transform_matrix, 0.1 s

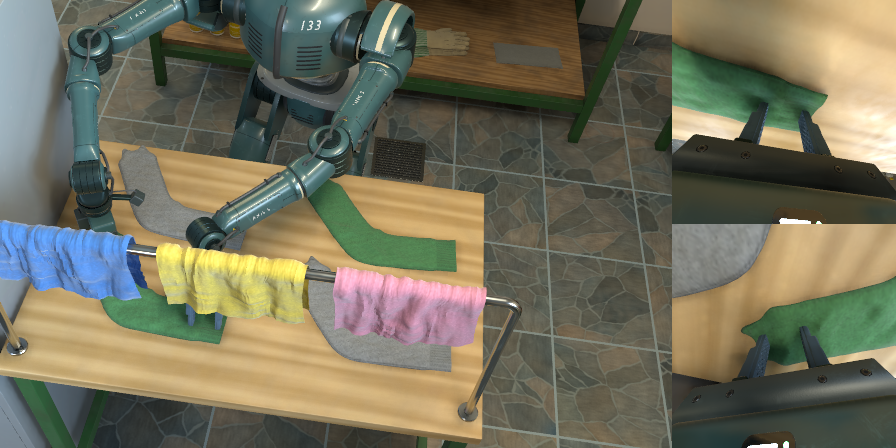R 591 -201 814, 1 1 -100, 68 73 1, 44. L 678 84 817, 30 8 -95, -26 97 0, 44. Base. Camera 1370 548 2210, -59 -18 -79, -38 92 7
right matrix: -0.732 0.681 0.007 0.591 0.681 0.732 0.009 -0.201 0.001 0.012 -1.000 0.814; gripper: 0.044
left matrix: -0.920 -0.258 0.295 0.678 -0.246 0.966 0.080 0.084 -0.306 0.001 -0.952 0.817; gripper: 0.044
base: 0.000 0.000 0.000

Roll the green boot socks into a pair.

right matrix: -0.733 0.681 0.004 0.591 0.681 0.733 0.009 -0.201 0.003 0.010 -1.000 0.809
left matrix: -0.920 -0.258 0.293 0.679 -0.246 0.966 0.080 0.084 -0.304 0.001 -0.953 0.813
